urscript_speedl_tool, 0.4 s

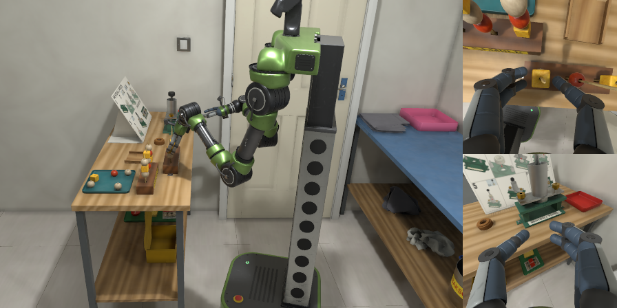R -118 783 2202, -88 34 32, 34 0 94, 32, tips 0 -26 146, 12 24 147, -12 24 147. L -251 786 1727, -41 91 -3, -6 0 100, 40, tips 0 29 146, 12 -28 147, -12 -28 147. Base. Camera 904, 2 42 91, 100 -4 0

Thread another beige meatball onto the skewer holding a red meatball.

speedl(in_tool([0.000, 0.000, 0.000, 0.00, 0.00, 0.00]), a=5) # right
rq_move(190) # right
set_thumb([0.000, 0.000, 0.000]) # right
set_index([0.000, 0.000, 0.000]) # right
set_middle([0.000, 0.000, 0.000]) # right
speedl(in_tool([0.088, -0.014, -0.130, -0.01, 0.03, 0.03]), a=5) # left
rq_move(174) # left
set_thumb([0.000, 0.000, 0.000]) # left
set_index([0.000, 0.000, 0.000]) # left
set_middle([0.000, 0.000, 0.000]) # left
set_base([0.000, 0.000, 0.000])
